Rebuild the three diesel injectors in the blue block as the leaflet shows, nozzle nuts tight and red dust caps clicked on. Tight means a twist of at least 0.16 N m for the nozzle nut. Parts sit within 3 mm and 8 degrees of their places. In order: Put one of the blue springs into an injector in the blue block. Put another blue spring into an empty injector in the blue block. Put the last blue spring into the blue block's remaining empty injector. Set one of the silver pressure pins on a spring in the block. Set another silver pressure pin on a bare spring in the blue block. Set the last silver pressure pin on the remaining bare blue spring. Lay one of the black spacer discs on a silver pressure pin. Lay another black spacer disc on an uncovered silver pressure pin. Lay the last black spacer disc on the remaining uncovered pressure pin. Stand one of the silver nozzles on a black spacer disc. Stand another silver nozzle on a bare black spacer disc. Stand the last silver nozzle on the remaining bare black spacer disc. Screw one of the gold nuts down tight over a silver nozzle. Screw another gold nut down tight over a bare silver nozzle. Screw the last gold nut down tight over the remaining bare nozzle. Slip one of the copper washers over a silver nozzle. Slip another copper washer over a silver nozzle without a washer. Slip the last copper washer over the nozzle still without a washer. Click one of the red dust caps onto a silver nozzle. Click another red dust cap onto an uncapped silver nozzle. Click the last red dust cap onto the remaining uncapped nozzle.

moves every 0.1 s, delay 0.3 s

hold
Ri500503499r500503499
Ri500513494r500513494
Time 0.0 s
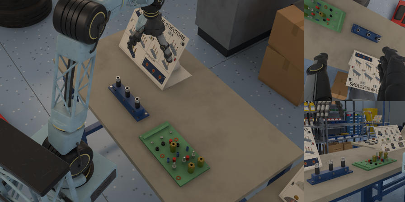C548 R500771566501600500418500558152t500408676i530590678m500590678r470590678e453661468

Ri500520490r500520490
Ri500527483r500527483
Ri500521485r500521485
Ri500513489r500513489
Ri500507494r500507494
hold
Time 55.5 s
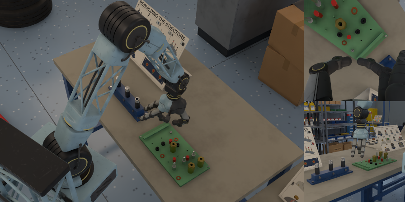C548 R523839521497600501405497530013t500481658i530625657m500517660r470624657e483672474

hold
hold
hold
R500510500
R500521501
R500527501
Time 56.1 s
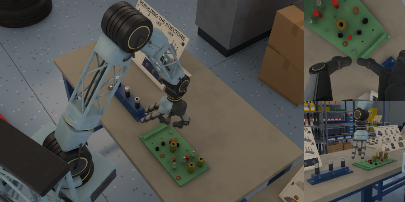C548 R523841521497600500405497530013t500481658i530625657m500517660r470624657e484674475

R500525500
R499518499
R500512500
R500507500
R500503500
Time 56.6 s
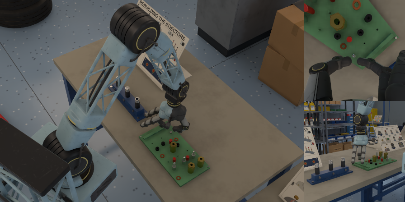C548 R523850521497600500405497530013t500481658i530625657m500517660r470624657e490679480

R500501500
hold
hold
hold
hold
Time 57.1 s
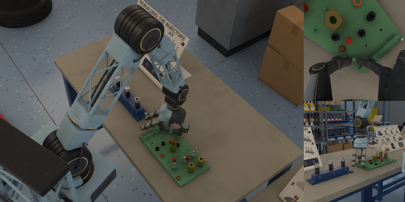C548 R523854521497600500405497530013t500481658i530625657m500517660r470624657e493681482

Rt500504500m500496500
Rt500505500m500495500
Rt500505500m500495500
Rt500504500m500495500
Rt500501500m500495500
Rt500500499m500498499
Rt500502498i500497503m500496497r500495504
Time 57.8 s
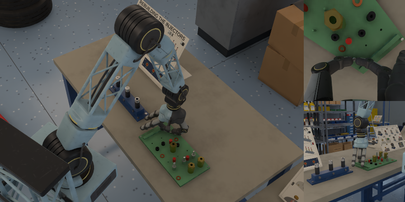C548 R523854521497600501405497530004t500485658i530625657m500512660r470624657e493681482

Ri500494505r500493506
Rt500504498i500492506m500495498r500492506
Ri500493505r500492506
Ri500492506r500492506
Rt500503498i500492505r500492505
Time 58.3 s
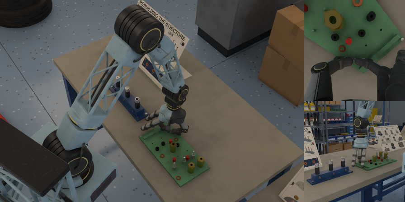C548 R523854521497600501405497530004t500484658i530620661m500511660r470619661e493681482

Ri500492505r500493504
R500493500t500505497i500494504m500493496r500495503
R500480501t500507496i500493504m500490494r500494504
R496465504500499500500i500492505r500493504
R489454508500498500500i500493504r500492504
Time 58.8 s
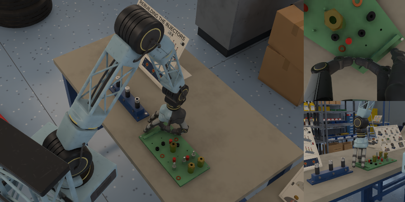C548 R523854521497600500405497530004t500484658i530608669m500511661r470607670e493681482

R481453516500496500500i500494503r500494503
R471458524500495500500r500495502
R464469531500494500500i500496501
R459479534500493500500
R456486536500493500500e475495510
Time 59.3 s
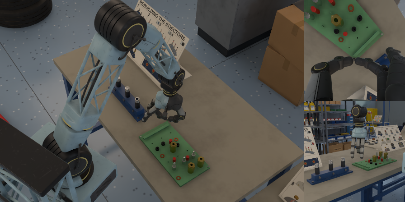C548 R518834526498600501403498526003t500484658i530598675m500511661r470598675e480671474

R456490537500493499500
R457493537500493499500
R460498534500494500500
R469505526500496501500
R481514516
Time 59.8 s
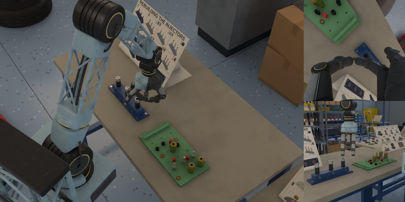C548 R496824544500600501401500514003t500484659i530595676m500511661r470595676e465666477

R491516507
R498512502
R500505500
R500502499
hold
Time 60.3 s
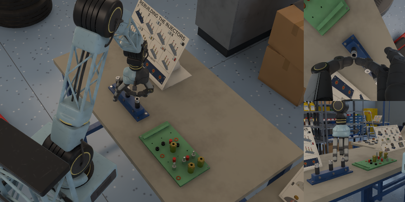C548 R484829554499600500400499509003t500484659i530595676m500511661r470595676e463669485

hold
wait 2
R500501500
R500503500501500499500
R500505499
R500505499
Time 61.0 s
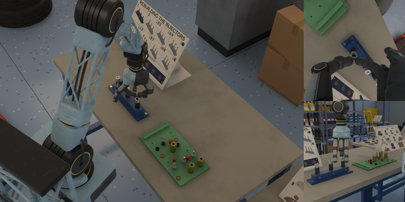C548 R484830554499600501400499509003t500484659i530595676m500511661r470595676e464669486

R500505500
R500505500
R500506500
R501505500
hold
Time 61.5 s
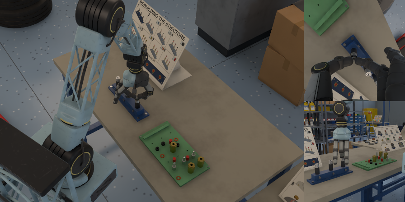C548 R484833554500600501400500509003t500484659i530595676m500511661r470595676e464670487

R500500500
hold
hold
hold
hold
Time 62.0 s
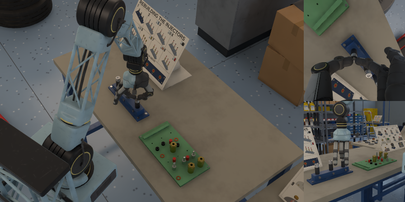C548 R484834554500600501400500509004t500485658i530595676m500512661r470595676e465671488

hold
Rt500504498m500493497
R500500500500501500500t500501500m500499500
R500500500500502500500t500499500m500501500
R500500500500502500500
R500500500500502500500t500498500m500502500
R500498499500502500500t500498500m500502500
R502489497500503500500t500495500i500502499m500505500r500502499
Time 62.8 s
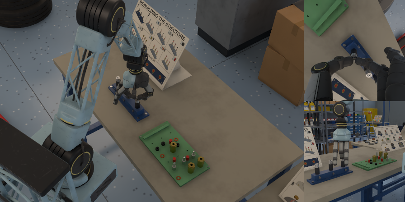C548 R484834554500600501401500511004t500484658i530595676m500512661r470595676e465671488

R504481494500506500500i500513493m500506500r500514493
R509484485500515500500i500520489r500517491
R514494477500523500500i500517490m500502500r500516490
R517500473500527501500i500516489r500515489
R518502472500527501500r500512491
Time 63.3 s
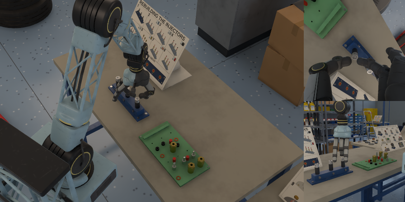C548 R485829552500600502402500519014t500480658i530602672m500518661r470603672e463669485

R518501472500527500500i500508494
R517502472499527500500r500504496
R517501472499527500500i500502498r500502498
R518502472499527500500
R518501473500527500500i500501499
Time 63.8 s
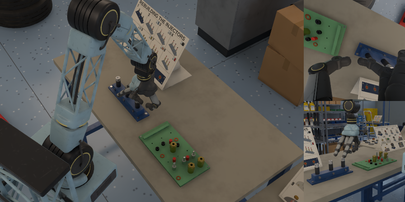C548 R494829538500600502422499563016t500479658i530624658m500519661r470623659e461666478

R517501473500527500500i500504496
R517502472500527500500i500504496
R517502472499527500500
R517503472499527500500
R517505473500527500500i500504496
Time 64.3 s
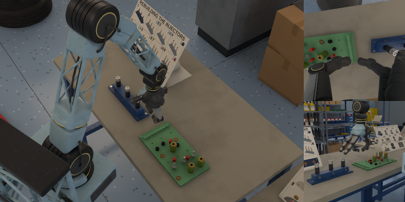C548 R504829523500600502462498593016t500479658i530623659m500519661r470624657e461664474

R516509475500525500500
R514513478500521500500
R510519483500512500500
R506521489
R504517494
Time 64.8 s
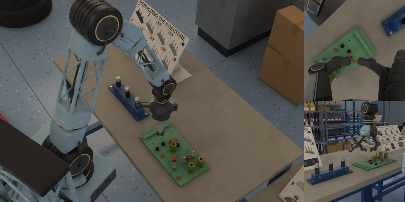C548 R512833509500600502510498599016t500479658i530622660m500519661r470624657e463664472

R501509498
R500503499
R500501500
hold
hold
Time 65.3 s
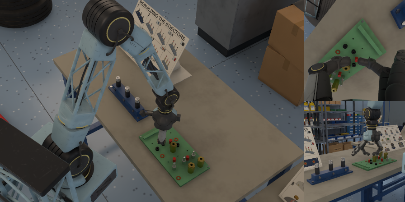C548 R515840505500600502516498599016t500479658i530622660m500519661r470624657e471668475

hold
R500510500
R500521500
R501526500499501500500
R501523500
R499517500
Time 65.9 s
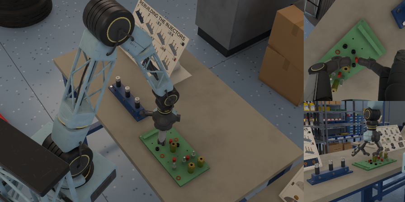C548 R515842505500600502516498599016t500479658i530622660m500519661r470624657e473669476

R500512499
R500507499
R500503500
hold
hold
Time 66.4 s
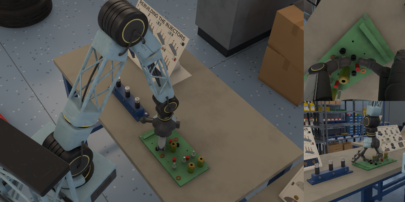C548 R515853505500600501517499599016t500479658i530622660m500519661r470624657e481675483

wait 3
Rt500504500i500503497m500496500
Rt500505500m500494500
Rt500505500
Rt500504499m500494499
Rt500500499m500497498
R500501500t500501498i500501499m500494497r500496504
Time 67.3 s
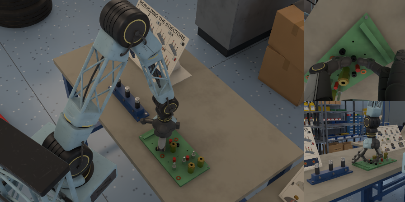C548 R515853505500600501517499599011t500481658i530621660m500516661r470624657e482676483

Rt500502498i500497503m500494496r500493506
Rt500503498i500494504m500494497r500493506
Rt500504498i500494504r500492506
Ri500494505r500492506
Ri500492505r500492506
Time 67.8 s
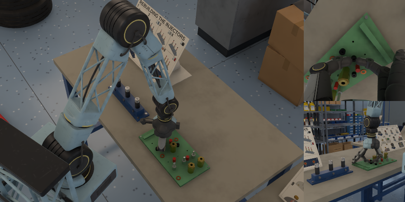C548 R515854505500600501517499599008t500482658i530619662m500513660r470621660e482676483

R500492500t500505497i500492505m500493496r500492505
R499479501i500493504m500492496r500492505
R495464506t500506497i500492504r500492504
R489453516i500492504r500492504
R482453528i500493504r500493504
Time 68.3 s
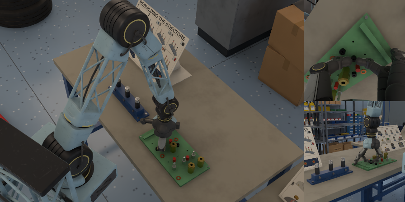C548 R515853505500600501517499599008t500482658i530607670m500513660r470609669e481675483

R475462540i500494503r500493503
R470475547
R467485552
R466492553e481502518
R466495553e483504521
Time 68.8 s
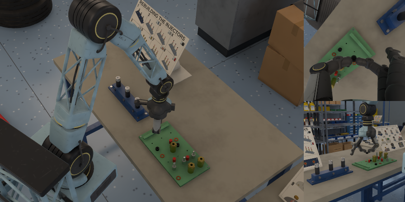C548 R508832516501600502517498598008t500482658i530597675m500513660r470598675e461665475

R465497553e486505522
R465497552
R466497552
R466497553
R466497553
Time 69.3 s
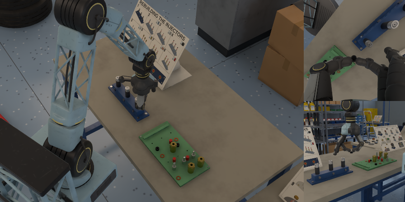C548 R490827543501600501517499599008t500482658i530595676m500513660r470594676e450666484

R465498553
R466498551
R469497548
R475501538
R483508526
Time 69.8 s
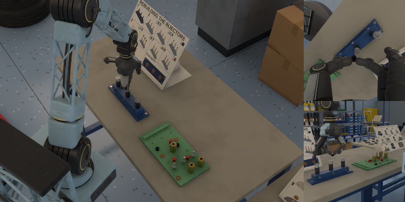C548 R472825571500600501517499598008t500482658i530595676m500513660r470594676e444671498

R491511514
R497509505
R500504500
R501502499
hold
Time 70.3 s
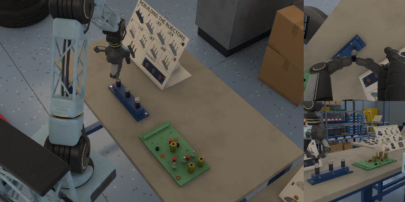C548 R460827588500600501517499599008t500482658i530595676m500513660r470594676e440677508

hold
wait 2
R500501500
R500503499499500499500
R500505499
R500505500
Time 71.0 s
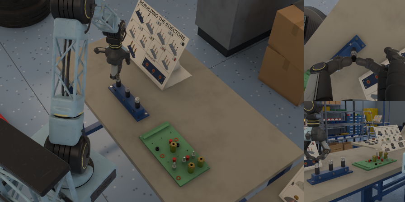C548 R460829589500600502517498599008t500482658i530595676m500513660r470594676e440677509

R500504500
R500504500
R500505500
R500505500
R500503499
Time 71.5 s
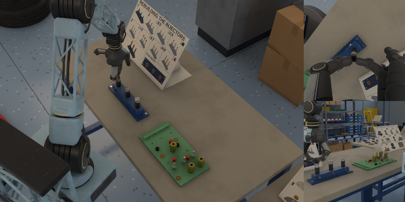C548 R460831589501600501517499599008t500482658i530595676m500513660r470594676e440678511

R500500500
hold
hold
R500500499
hold
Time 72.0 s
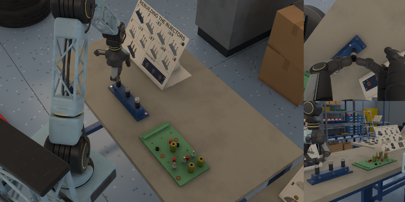C548 R460832589501600501517499599008t500482658i530595676m500513660r470594676e440679512

hold
hold
R500500500500499500500t500503498m500496498
R500500500500498500500t500501500m500499500
R500500500500498500500t500499500m500501500
hold
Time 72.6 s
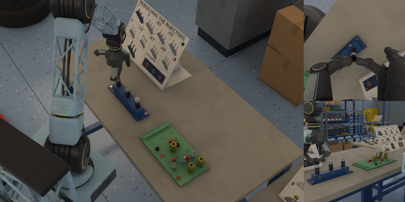C548 R460832589501600501517499599008t500482658i530595676m500513660r470594676e440679511

R500500500500499500500t500498500m500502500
R501498499500498500500t500497500i500507497m500504500r500507497
R503488494500497500500i500517491m500504500r500518490
R507480486501494500500i500517490r500520489
R517486468501488500500i500516490r500519487
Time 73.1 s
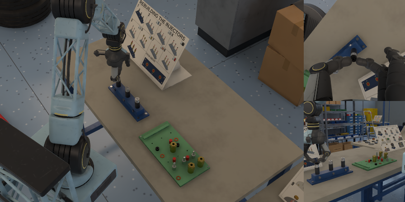C548 R460832589501600501515499599009t500481658i530595676m500514660r470594676e440679511

R526498451501482500500i500513490r500513490
R531505442501479501500i500511491r500508493
R530505441501479501500r500505496
R529505443501480501500
R528505447501481501500
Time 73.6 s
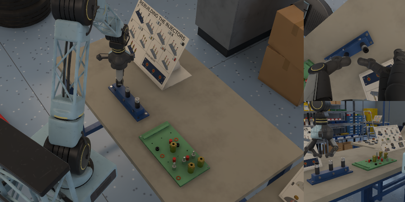C548 R465827579501600502501498600016t500479658i530615665m500518660r470617663e445672500

R527504450501482501500i500501499
R525504453500483500500
R523504455500483500500
R523504457500484501500e510496480
R523503457501484501500e507496483
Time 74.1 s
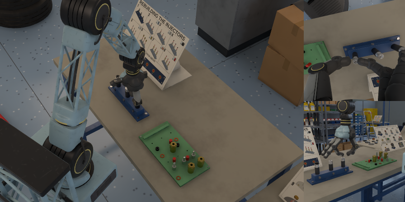C548 R482830547498600505461494592016t500479658i530624657m500518660r470624657e456666483

R523504457501484501500e507497484
R523504457500484501500
R523504456500484501500
R523505456500484501500
R523506456500484501500
